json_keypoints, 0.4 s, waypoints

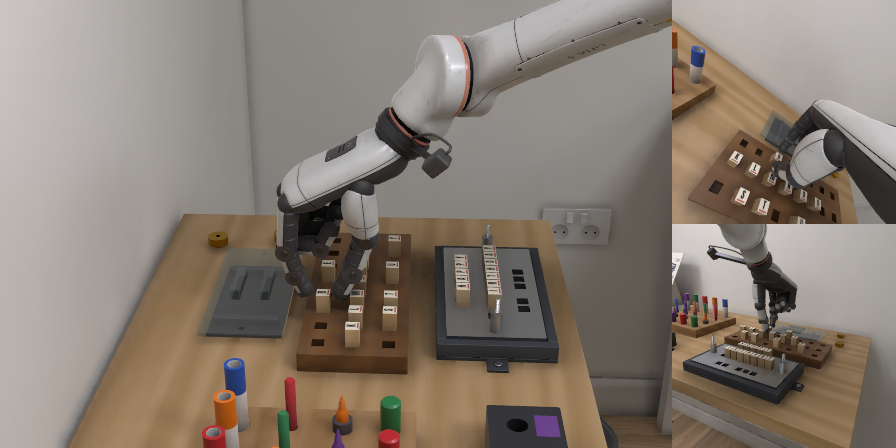R 518 -403 59, 5 -3 -100, 93 -37 6, 8, tips 21 46 177, 22 88 178, 9 62 105, -14 57 94, -30 56 84. Base. Camera 782 586 642, -25 -86 -44, -96 28 -2
{"arm": {"points": [511.8, -399.5, 178.7, 504.8, -398.0, 58.1, 530.4, -408.3, 59.7], "thumb": [20.8, 45.7, 177.0], "index": [22.0, 87.6, 178.3], "middle": [8.6, 61.8, 104.9], "ring": [-13.8, 57.1, 93.9], "little": [-30.2, 55.7, 84.3]}, "base": [0.0, 0.0, 0.000]}

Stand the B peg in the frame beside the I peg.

{"arm": {"points": [510.4, -399.6, 171.5, 504.0, -398.2, 50.9, 529.4, -408.5, 52.6], "thumb": [21.0, 46.5, 177.0], "index": [23.0, 87.6, 178.3], "middle": [8.3, 62.0, 105.3], "ring": [-14.6, 57.1, 94.1], "little": [-30.6, 55.9, 84.0]}, "base": [0.1, -0.1, 0.000]}
